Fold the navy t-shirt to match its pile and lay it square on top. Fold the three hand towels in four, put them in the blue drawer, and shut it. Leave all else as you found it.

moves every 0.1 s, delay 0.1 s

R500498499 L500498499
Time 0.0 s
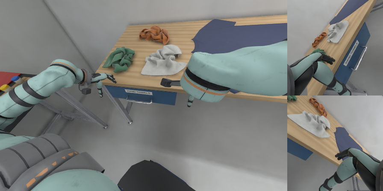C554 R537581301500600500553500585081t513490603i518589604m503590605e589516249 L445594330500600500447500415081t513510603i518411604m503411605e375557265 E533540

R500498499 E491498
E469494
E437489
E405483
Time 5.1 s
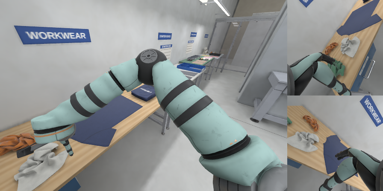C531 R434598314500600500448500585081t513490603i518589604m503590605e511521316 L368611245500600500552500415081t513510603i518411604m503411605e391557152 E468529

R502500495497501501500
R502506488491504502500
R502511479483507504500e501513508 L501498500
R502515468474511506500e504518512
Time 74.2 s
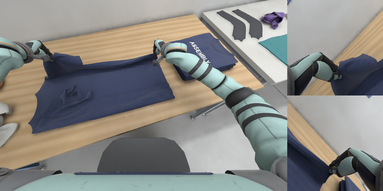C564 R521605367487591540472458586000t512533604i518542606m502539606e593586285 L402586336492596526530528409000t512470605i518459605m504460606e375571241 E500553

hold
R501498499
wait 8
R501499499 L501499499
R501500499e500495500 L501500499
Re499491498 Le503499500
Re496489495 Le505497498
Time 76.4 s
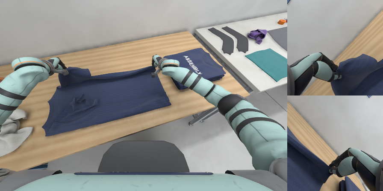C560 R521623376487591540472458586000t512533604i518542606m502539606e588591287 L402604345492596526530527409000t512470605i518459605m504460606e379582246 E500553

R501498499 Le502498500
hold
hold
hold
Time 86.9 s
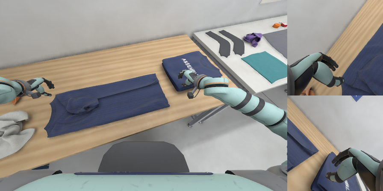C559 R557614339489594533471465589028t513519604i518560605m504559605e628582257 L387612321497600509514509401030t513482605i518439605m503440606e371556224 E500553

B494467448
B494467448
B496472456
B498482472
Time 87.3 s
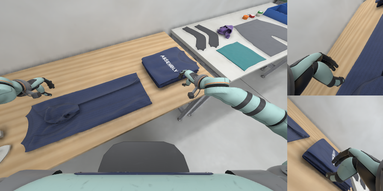C559 R557614339489594533471465589028t513519604i518560605m504559605e626582256 L387611320496600509514509401030t513482605i518439605m503440606e368556224 E500553

hold
hold
hold
hold
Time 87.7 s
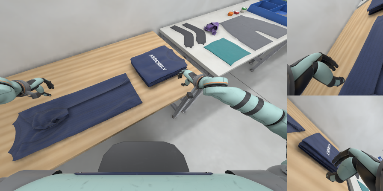C559 R556614339489594533471465589028t513519604i518560605m504559605e626583258 L386611321497600509514509401030t513482605i518439605m503440606e369556224 E500553

hold
hold
R502499499
hold
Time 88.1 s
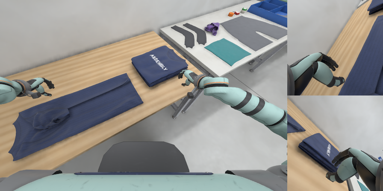C559 R557614339489594533471465589028t513519604i518560605m504559605e626582257 L387611321497600509514509401030t513482605i518439605m503440606e369556224 E500553

hold
hold
R495499496t500495500i500505500m500506500 L508498504500499500500t500504500i500496500m500496500
R490499493499499500500t500492500i500508500m500508500 L517498509t500507500i500493500m500493500
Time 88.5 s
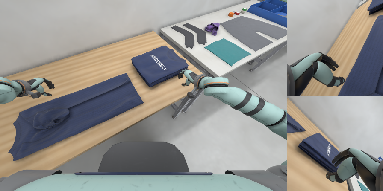C559 R557614339489594533471465589028t513519604i518560605m504559605e627582257 L387611321497600509514509401030t513482605i518439605m503440606e370556224 E500553

R484499491498498499500t500493500 L524498515499498500500
R477499490498498499500 L530499520499496499500
R475499489498498499500 L533499522499496499500
R475500488497497499500 L534498522499497499500
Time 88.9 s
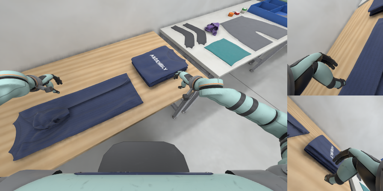C559 R550614336489595531469468589043t513512604i518567605m504567605e623586260 L396612327497600507518508402043t513488605i518433605m503433606e370561234 E500553

R475500488497497499500 L534498521499497499500
R476500489497497499500 L534499521499496499500
R476500490497497500500 L534499521499496499500
R476502490497498500500 L535499521499496499500
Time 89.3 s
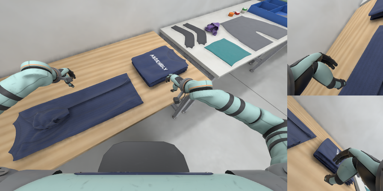C559 R539615331490596526464472589044t513511604i518567605m504567605e617591265 L411612337498600505524505403044t513489605i518433605m503433606e376572250 E500553

R476502491498498499500 L534500520499497500500
R477502491497497499500 L534500520499497500500
R477502491497497499500 L534500520499496499500
R477503492497497499500e482505513 L535500520499496499500
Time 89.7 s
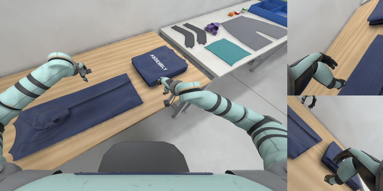C559 R528616327490597521461477589044t513511604i518567605m504567605e609595270 L426613347498600502529503404044t513489605i518433605m503433606e386580266 E500553

R477503492497497499500 L535501520499496499500
R477503492497497499500 L535501520499496499500
R478504493498498500500 L534502519499496499500
R478506494498498500500 L534504518499496499500
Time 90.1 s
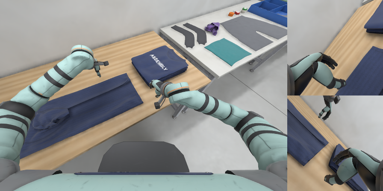C559 R517618323492598517457481588044t513511604i518567605m504567605e601598275 L441614356500600500535500406044t513489605i518433605m503433606e400583280 E500553

R479509495498499499500 L533509517498496499500
R480512496 L531515517498497498500
R481514496499500500500 L529520516498498498500
R483516497 L527522514498498498500
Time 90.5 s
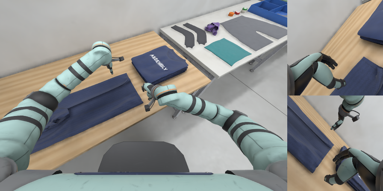C559 R508623322492599514455484588044t513511604i518567605m504567605e592602276 L456619364502600496541496409044t513489605i518433605m503433606e415585289 E500553

R484517498 L525525513498497498500
R485517498499500500500 L524525512498497498500
R488514498e490502502 L519520510499498499500
R492510499 L513515506499499499500
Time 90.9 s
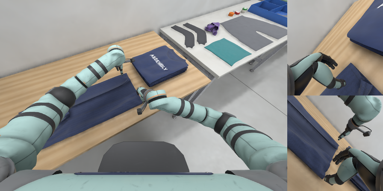C559 R500631321493599512455486588044t513511604i518567605m504567605e585605276 L468630371504600492544490411044t513489605i518433605m503433606e429586294 E500553

R496505499 L506507503
R499500499 L501501500
R500498499500500499500 L500499498501500500500
R500498499
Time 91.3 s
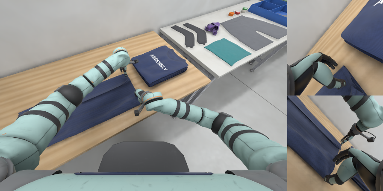C559 R498634321493599512455486588044t513511604i518567605m504567605e583606276 L471634373505599490545489411044t513489605i518433605m503433606e434586296 E500553

L500498499
hold
R500500499 L500500499
R499502499 L499502499
R499505499 L499505499
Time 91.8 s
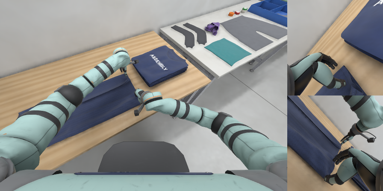C559 R498634321493599512455486588044t513511604i518567605m504567605e583606276 L471634373505599491545490411044t513489605i518433605m503433606e434586296 E500553

R499507498 L499506498
R499507498 L499506498
R499507498 L498507499
R500507499 L498507499
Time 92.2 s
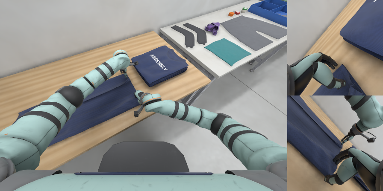C559 R498638321494599512455486588044t513511604i518567605m504567605e583607275 L471637373505599491545490411044t513489605i518433605m503433606e435587295 E500553

R500507499 L499506499
R499505498 L499504499
R499503499 L499502499
L500501499
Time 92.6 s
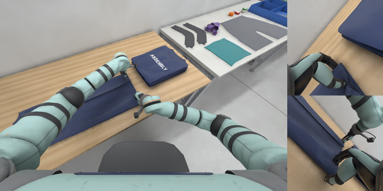C559 R497641320493599512455486588043t512511604i518567605m504567605e582607274 L470641373505599491545490411044t513489605i518433605m503433606e435588295 E500553

Rm499501500
hold
Lm501500500
Rt502499501
Rt501503501i500497501m500498501 Lt500496500i500503500m500503500
Rt501505500i500495500m500495500 Lt500494500i500505500m500505500
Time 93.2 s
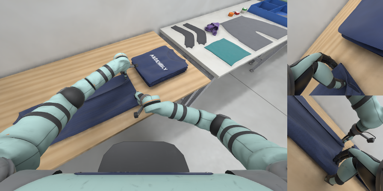C559 R497641321494599512455487588044t512511604i518567605m503568605e582607275 L470641373505600491545490411044t513489605i517433605m504433605e435588295 E500553

R500503499t501505500i500495500
Ri500494500m500495500 Lt500495500i500505500m500505500
Rt501505500i500495500m500495500 Lt500496500i500505500m500505500
Ri500495500m500495500 Lt500495500i500505500m500505500
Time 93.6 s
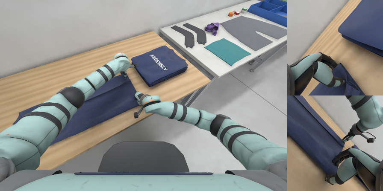C559 R497641321494599511455487588037t512512604i518562605m503563605e582607275 L470641373505600491545490411034t513484605i517436605m504439605e435588295 E500553

Rt501505500i500494500m500495500 Lt500495500i500505500m500505500
Ri500495500m500495500 Lt500495500i500505500m500505500
Rt501506500i500495500m500495500 Lt500494500i500506500m500505500
Ri500494500m500495500 Lt500494500i500506500m500505500
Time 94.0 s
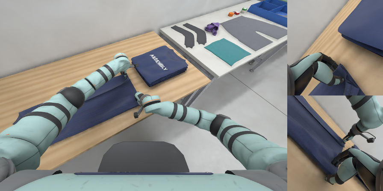C559 R497641321494599511455487588031t511513604i518556606m503557605e582607275 L470641373505599491545490411024t513479605i517441606m504444605e435588295 E500553

Rt501501500i500494500m500495500 Lt500494500i500506500m500505500
Ri500494500m500495500 Lt500493500i500506500m500505500
Ri500493500m500495500 Lt500492499i500506500m500506500
Ri500493500m500495500 Lt500491499i500506500m500506500
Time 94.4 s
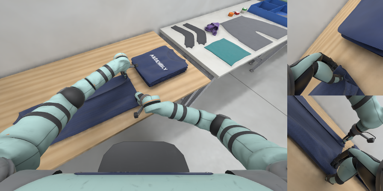C559 R497641321494599511455487588025t511513604i518550606m503551605e582607275 L470641373505599491545490411014t513476606i517448606m504450606e435588295 E500553

Ri500493499m500495500 Lt500496499i500506500m500506500
Ri500492498m500494500 Li500507499m500506499
Ri500493498m500494500 Li500507499m500507499
Rm500494499 Li500506499m500507499
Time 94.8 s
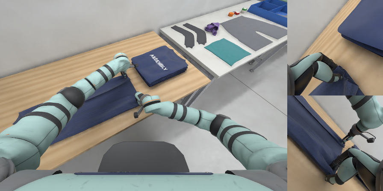C559 R497641321494599512455487588019t511512604i518542605m503546606e582607275 L470641373505599491545489411006t512474605i518455606m503456606e435588295 E500553

Rm500493499 Li500505499
Rt501505500i499500500m500497499 Li500505499
Rt502518498i499493497m501495498 Lt501488497m500504498
Rt503529493i498486493m501493496 Lt502476492i499511495m501507496
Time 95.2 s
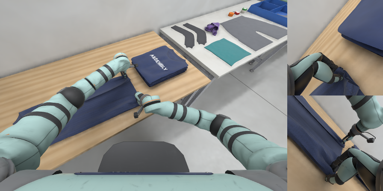C559 R497641321494599512455487588015t511512604i517538604m503541605e582607275 L470641373505599491545490411004t512475606i518458605m503459606e435588295 E500553

Rt504536488i497482489m501490494 Lt504466485i498518491m501511493
R500501500t503529489m501490496 Lt505464483i498519490m502512493
Lt505464483m501512493
Rt504528488m501492496
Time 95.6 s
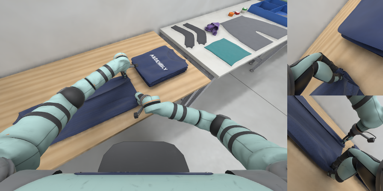C559 R497641321493599512455486588000t512524604i517535603m504536603e582608275 L470641373505599491545489411001t512474605i517461605m503460606e435588295 E500553

Rt504529487 Li498519490m502513493
Lt505464483
hold
Rt504529487
Li498519489
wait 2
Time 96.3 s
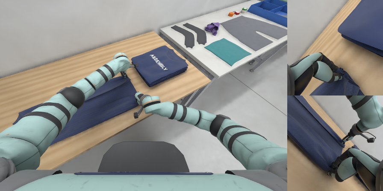C559 R497641321493599512455486588000t512525604i517535603m503535603e582608275 L470641373505599491545490411001t512473605i517460605m503460606e435588295 E500553

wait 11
R500498500 L499497498
R499494500500499499500 L498493498501500500500
R498490499500498498500 L498489498502500499500
R497486499499498498500 L499485497503500499500
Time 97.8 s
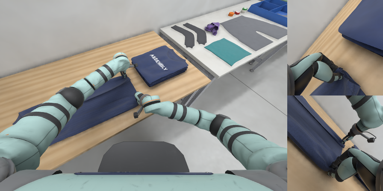C559 R497640321494599512454487588000t512525604i517535603m503535603e582607275 L470640373505599491545490411001t512473605i517460605m503460607e434588294 E500553

R497484499499499498500 L498484496
R497484499500499497500e494493510 L498484496502500500500
R497484499500498497500 L499485496503500499500
R497485499499498498500 L498486497
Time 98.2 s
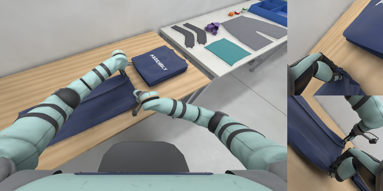C559 R496634321497599511452489587000t512525604i517536603m503535603e580605278 L469634372506600495545493411000t512473605i517460605m503460607e431588294 E500553

R497488499499499498500 L498488497501500500500e495496501
R498491499 L500490497501500500500e496496501
R499494500
L500497499
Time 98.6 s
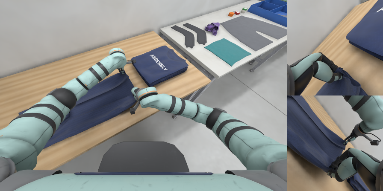C559 R495630320500600510450491586000t512525604i517536603m503535603e578604280 L469629371507600498545495411000t512473605i517460605m503460607e428587293 E500553

hold
hold
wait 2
R499494498500499499500 L499494498501499499500
R497488498 L498488497502499499500
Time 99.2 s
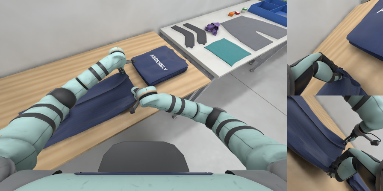C559 R494629321500600510450491586000t512525604i517536603m503535603e577604281 L468629371507600498545495411000t512473605i517460605m503460607e428587293 E500553

R495482498500498498500 L495482496502500499500
R493479497499498497500 L494478495503500499500
R492477496499498497500 L493477495503500499500
R491477496499498497500 L492478495503500498500
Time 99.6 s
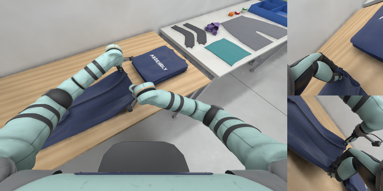C559 R492622320503600509448493585000t512525604i517536603m503535603e574602283 L467622370509600501545497411000t512473605i517460605m503460607e424587292 E500553

R491477496500498498500 L491477494503500498500
R491478495500498498500 L492477494503500498500
R491477495500498497500e485488512 L492478494502500498500
R490478495500498496500e487481516 L491478494502500498500e487493498
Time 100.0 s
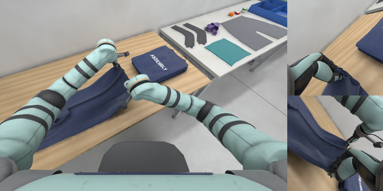C559 R488613319506599509445496583000t512525604i517536603m503535603e567599287 L463613368512599506545500411000t512473605i517460605m503460607e418586291 E500553

R489478495500498496500e488476519 L490478494502500497500
R489478494500498497500e489472519 L489479493502500497500
R489479494500498497500e489470519 L489480493502500497500
R488479494500498496500e488468518 L489479493502500497500
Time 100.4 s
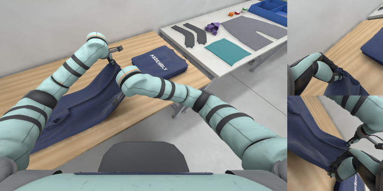C559 R484604317511599509442499581000t512525604i517536603m503535603e561589294 L458604366516598509545501411000t512473605i517460605m503460607e412583289 E500553

R488480493500498496500e488467516 L488479493501500497500
R488480493500498497500e488467514 L488480493501500497500
R491484494500498498500e490473510 L490484494502500497500
R494488495500499498500e493481506 L493489495
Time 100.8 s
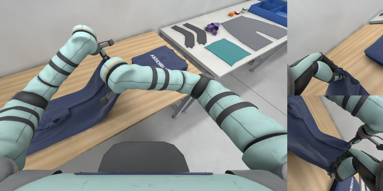C559 R478596314517598510440502580000t512526604i517536603m503535603e555574302 L453596363521597512545501411000t512473605i517459605m503460607e407581287 E500553

R497493497e496490502 L497493497
R500497498e500498500
Re501501500
hold
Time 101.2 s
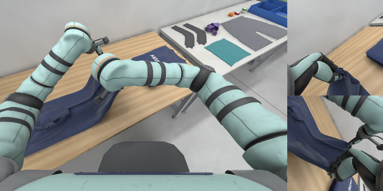C559 R476593313518598510439503579000t512526604i517536603m503535603e553569303 L451593362522597513545501411000t512473605i517459605m503460607e404580286 E500553

hold
hold
hold
B499502500
B495509500
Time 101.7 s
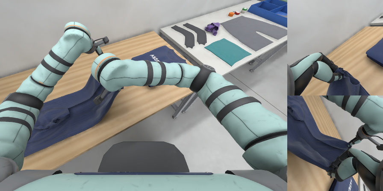C559 R476593313518598510439503579000t512526604i517536603m503535603e553569303 L451593362522597513545501411000t512473605i517459605m503460607e404580286 E500553

B488521500
B482532499
B478541499
B474548500
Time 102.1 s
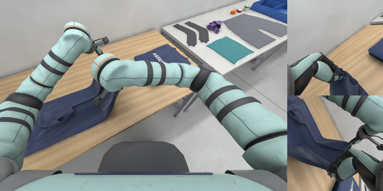C560 R475593312518598510439503579000t512526604i517536603m503535603e551569302 L450593361522597513545501411000t512473605i517459605m503460607e402580284 E500553

B471552500
B470554499
B471552499
B473548499
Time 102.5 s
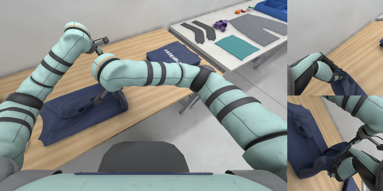C559 R476593313518598510439503579000t512526604i517536603m503535603e554569303 L451593362522597513545501411000t512473605i517459605m503460607e405580286 E500553

B477542500
B481534500
B486524500
B493512500
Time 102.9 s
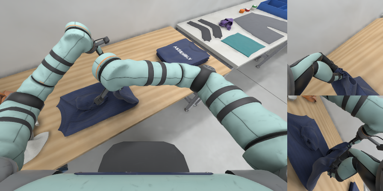C559 R477593314519598510439503579000t512526604i517536603m503535603e555569304 L452593363523597513545501411000t512473605i517460605m503460607e406580287 E500553

hold
hold
hold
hold
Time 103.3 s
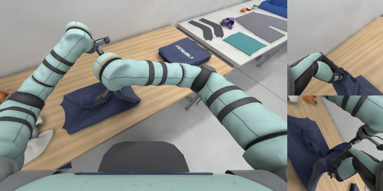C559 R477593314518598510439503579000t512526604i517536603m503535603e554569303 L452593363522597513545501411000t512473605i517460605m503460607e405580286 E500553

hold
hold
hold
hold
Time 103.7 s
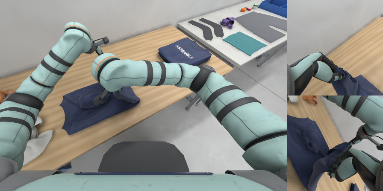C559 R476593313519598510439503579000t512526604i517536603m503535603e554569303 L451593362522597513545501411000t512473605i517460605m503460607e405580286 E500553

hold
hold
hold
hold
